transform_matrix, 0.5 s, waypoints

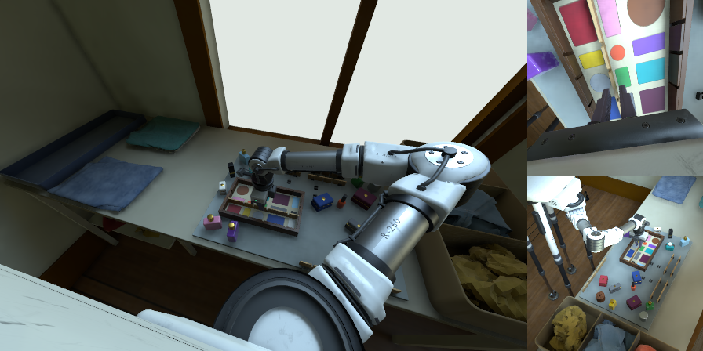R 599 119 60, 0 0 -100, 100 -3 0, 16. Base. Camera 247 21 621, 65 18 -74, 26 -97 0
matrix: 0.034 0.999 -0.001 0.599 0.999 -0.034 0.003 0.119 0.003 -0.002 -1.000 0.060; gripper: 0.016
base: 0.000 0.000 0.000

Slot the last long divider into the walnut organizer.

matrix: 0.523 0.852 -0.005 0.582 0.852 -0.523 0.003 0.064 0.000 -0.006 -1.000 0.083; gripper: 0.024
